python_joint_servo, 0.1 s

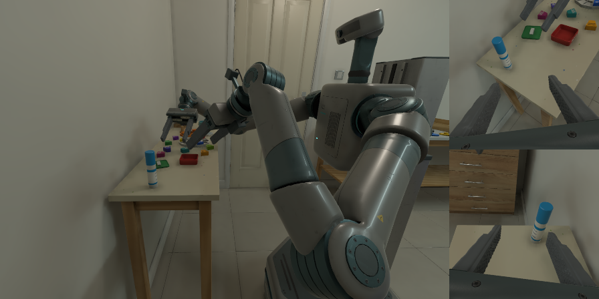R joints 66 26 -42 82 -82 74 -39, 724 -24 160, 11 84 -52, 99 -13 0, 77. L joints 57 44 -25 131 -108 91 21, 586 173 206, 56 -51 -65, -69 -72 -3, 82. Torso joints 551. Base. Camera 522 755 377, 0 -95 -32, -100 0 2
right.servo_j([1.145, 0.456, -0.740, 1.439, -1.439, 1.295, -0.678])
right.gripper.move(0.077)
left.servo_j([0.992, 0.765, -0.442, 2.294, -1.883, 1.593, 0.371])
left.gripper.move(0.082)
torso.move(0.551)
base.move(0.000, 0.000, 0.000)

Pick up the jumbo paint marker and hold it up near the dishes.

right.servo_j([1.175, 0.320, -0.757, 1.129, -1.402, 1.333, -0.939])
left.servo_j([1.115, 0.601, -0.568, 2.226, -1.982, 1.665, 0.471])
left.gripper.move(0.076)
